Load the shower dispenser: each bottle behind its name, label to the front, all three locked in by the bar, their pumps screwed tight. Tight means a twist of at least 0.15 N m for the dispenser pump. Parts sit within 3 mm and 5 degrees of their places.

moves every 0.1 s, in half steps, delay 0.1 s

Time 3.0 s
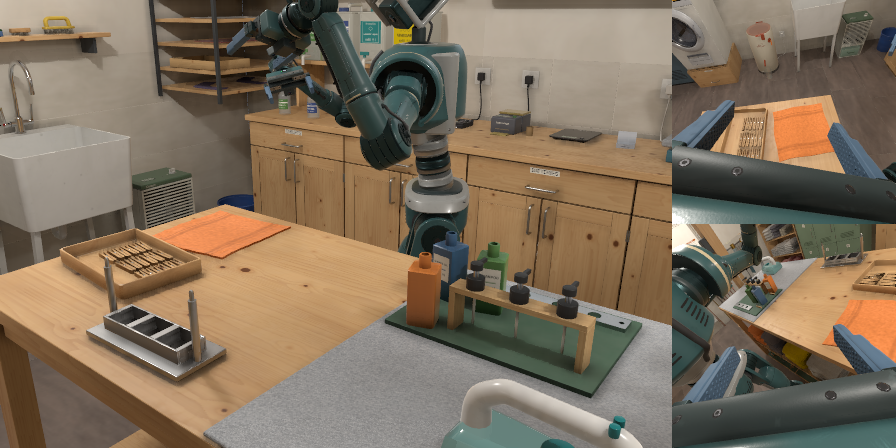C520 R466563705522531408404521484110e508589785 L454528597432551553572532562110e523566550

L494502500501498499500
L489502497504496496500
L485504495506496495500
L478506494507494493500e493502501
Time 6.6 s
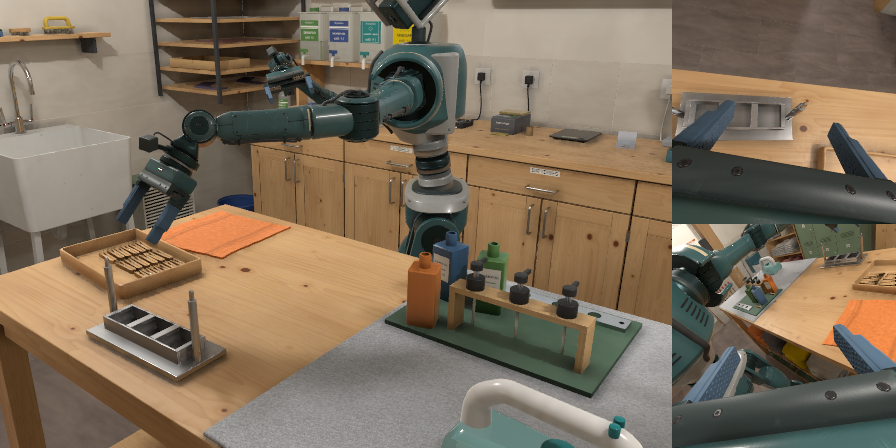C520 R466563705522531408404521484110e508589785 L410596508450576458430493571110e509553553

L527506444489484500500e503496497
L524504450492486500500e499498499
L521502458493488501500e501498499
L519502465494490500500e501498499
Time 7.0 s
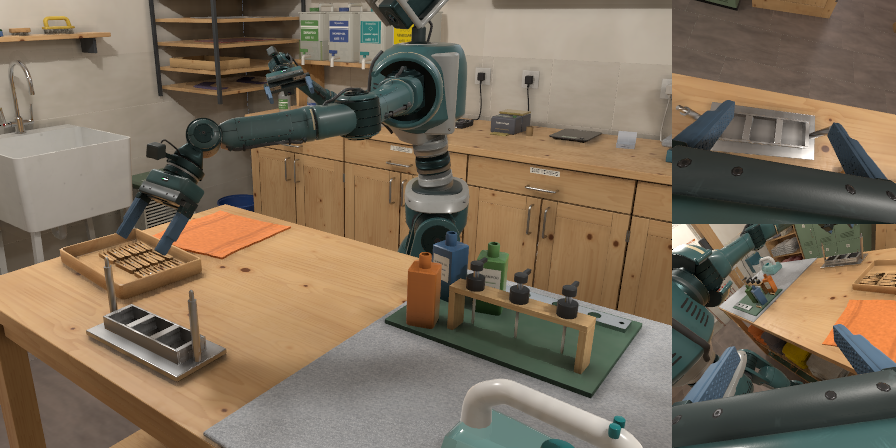C520 R466563705522531408404521484110e508589785 L416597497455573448423498564110e510552553

L516500474494492500500e501498499
L510500482e501498499
L505500490497498500500e501498499
Le497500500
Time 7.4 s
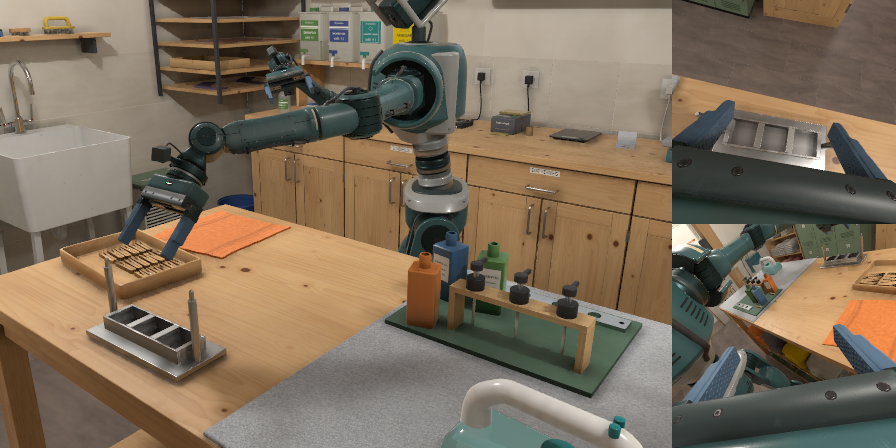C520 R466563705522531408404521484110e508589785 L419597492458571444420500560110e510552553

hold
hold
hold
R500504500 L500504500
R500516500e500516500 L500516500e500514500
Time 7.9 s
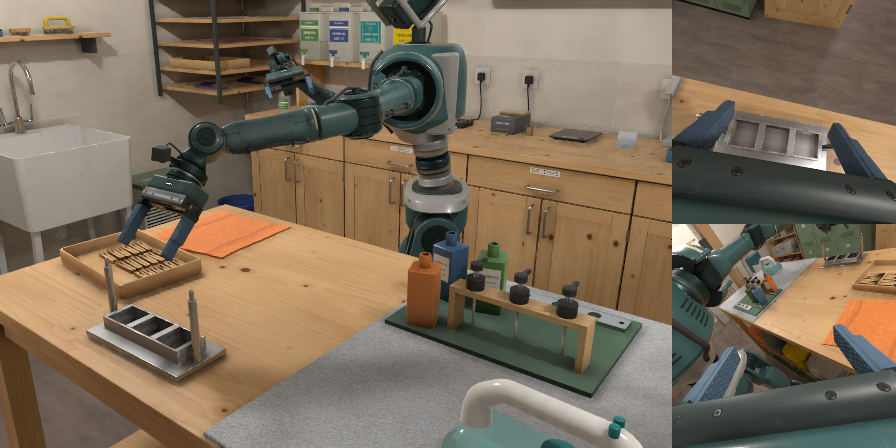C520 R466563705522531408404521484110e508589785 L419597491458571443420500560110e510552553

R500532500e500534500 L500532500e500530500
R500546500e500546500 L500546500e499542501
R500554500e503550500 L500554500e499546501
R500552500e503548500 L500552500e499548501
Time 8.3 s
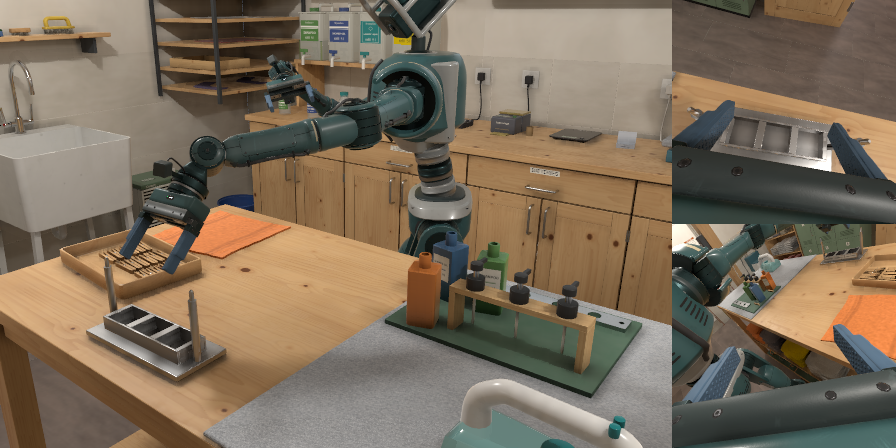C520 R466571705522531408404521484110e508595785 L419605491458571443420500560110e510557553

R500546500e500544500 L500546500e500546500
R500544500e500544500 L500544500e500544500
R500544500e500544500 L500542500e500544500
R500536500e497540500 L500536500e500542500
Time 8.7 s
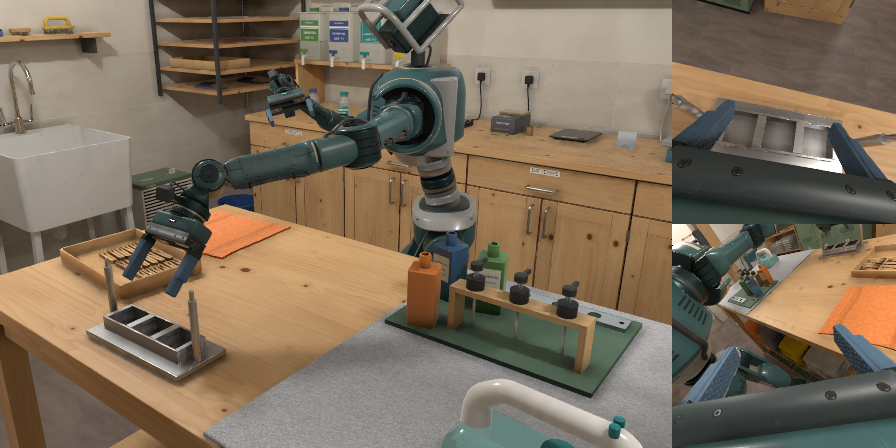C520 R466581705522531408404521484110e509605785 L419615491458571443420500560110e510567553

R500522500e494528500 L500524500e501534499
hold
hold
L500498500
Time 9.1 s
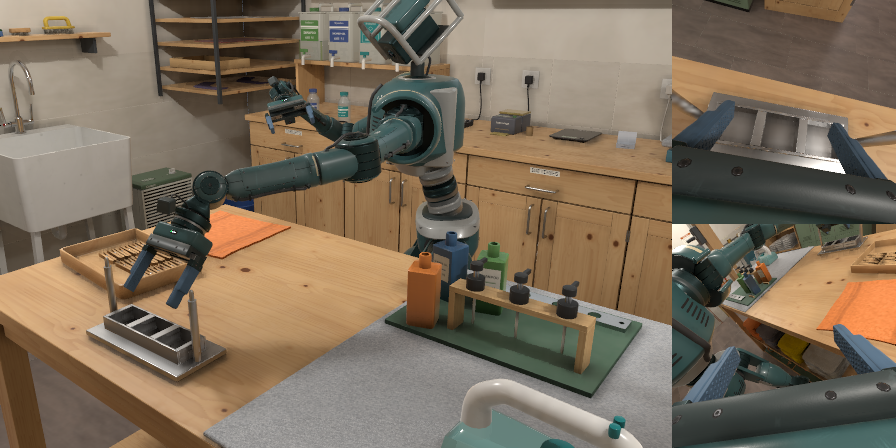C520 R466585705522531408404521484110e508611785 L419619491458571443420500560110e510574553

hold
hold
L500504500500500500488
L499508501
L497512500501498501500
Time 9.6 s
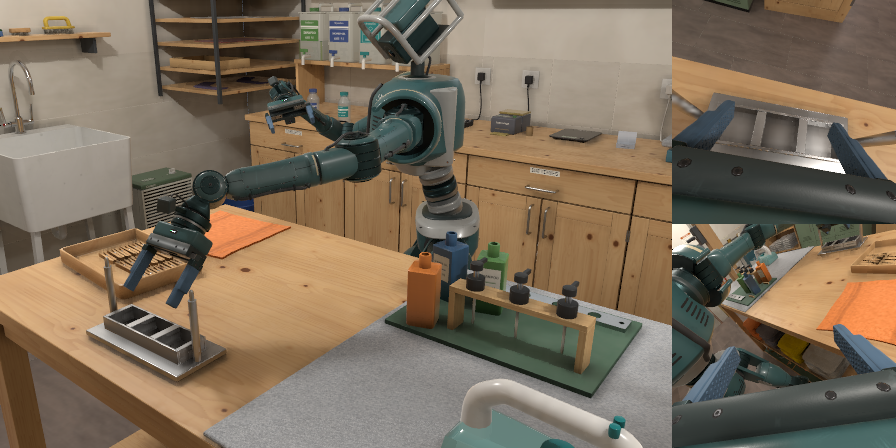C520 R466585705522531408404521484110e508611785 L419619491458571443420500560108e510574553

L496514501
L497514500
L497510500
L499506501
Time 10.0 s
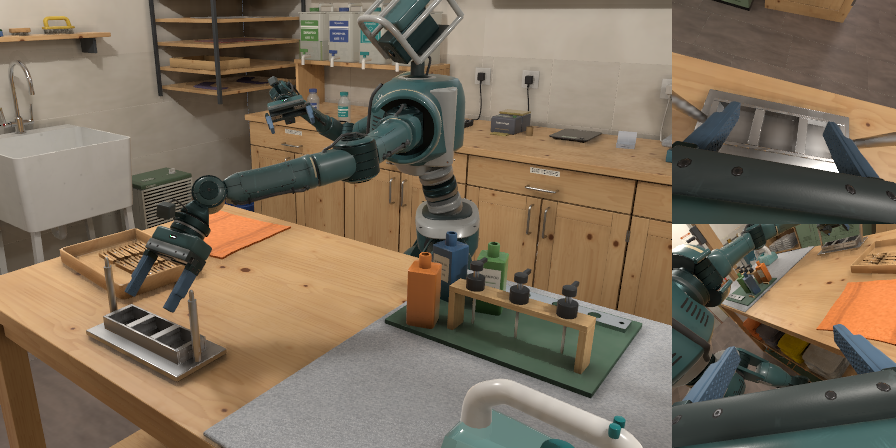C520 R466585705522531408404521484110e508611785 L418622491458571443419499559098e509574553

hold
hold
hold
hold
L499512499501498501500
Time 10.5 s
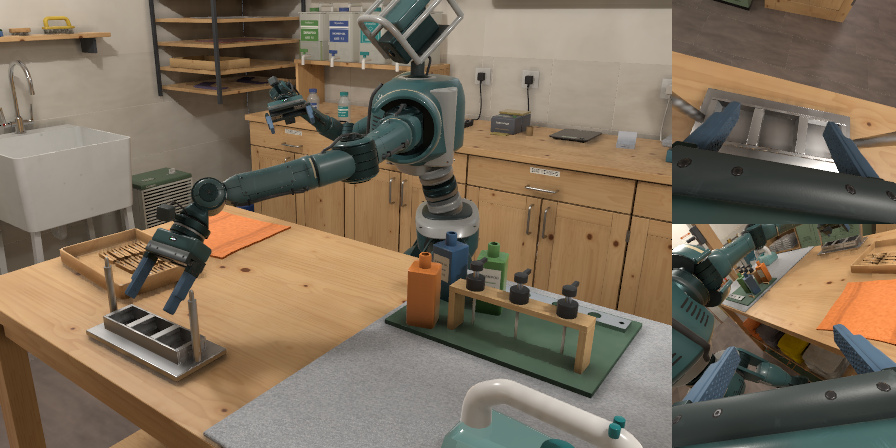C520 R466585705522531408404521484110e508611785 L418623492458571443419499559098e509574553

L497526497
L496544496501500501500
L496552493
L496550493
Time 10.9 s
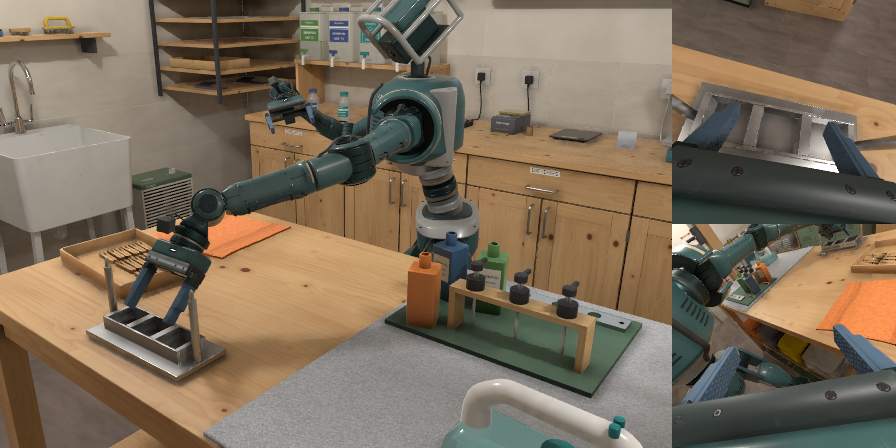C520 R466585705522531408404521484110e508611785 L417629491458571444419498558098e507576554

L496538496
L499522499
L500510500
hold
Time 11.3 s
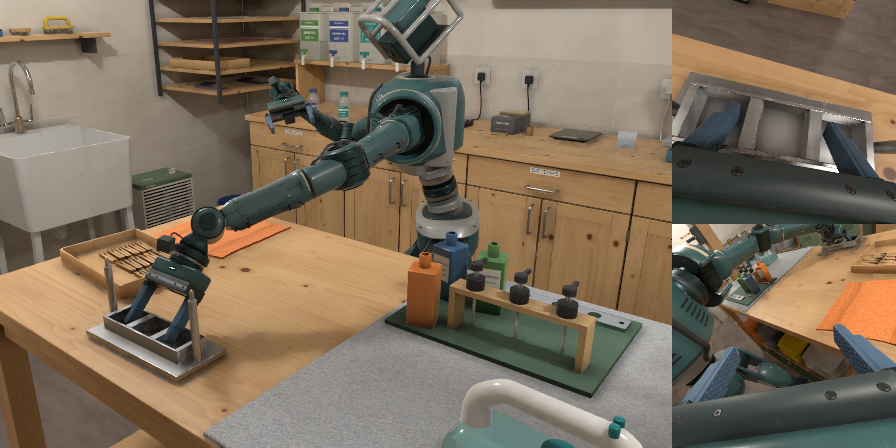C520 R466585705522531408404521484110e508611785 L417636490457571444419498558098e504579556

hold
L500500500500500500475
hold
hold
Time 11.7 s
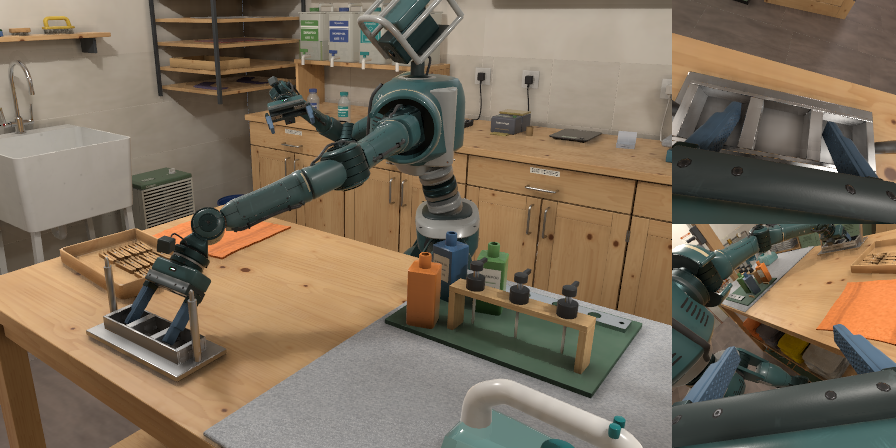C520 R466585705522531408404521484110e508611785 L417636490457571444419498558092e504579556

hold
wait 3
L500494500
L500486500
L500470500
